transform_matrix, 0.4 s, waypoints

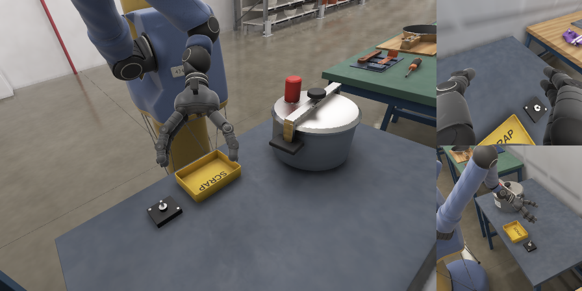R 697 -250 984, 71 -45 -54, -52 -85 3, 138, tips 0 -81 177, 15 79 179, -15 79 179. Base. Camera 1106 -404 1322, -72 37 -59, 52 85 -10
matrix: 0.476 -0.524 0.707 0.697 -0.263 -0.851 -0.454 -0.250 0.839 0.030 -0.543 0.984; gripper: 0.138; thumb: 0.000 -0.081 0.177; index: 0.015 0.079 0.179; middle: -0.015 0.079 0.179
base: 0.000 0.000 0.000

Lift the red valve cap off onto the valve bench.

matrix: 0.546 -0.621 0.562 0.668 -0.646 -0.739 -0.189 -0.186 0.533 -0.259 -0.805 0.998; gripper: 0.112; thumb: 0.000 -0.070 0.177; index: 0.015 0.061 0.178; middle: -0.015 0.061 0.178
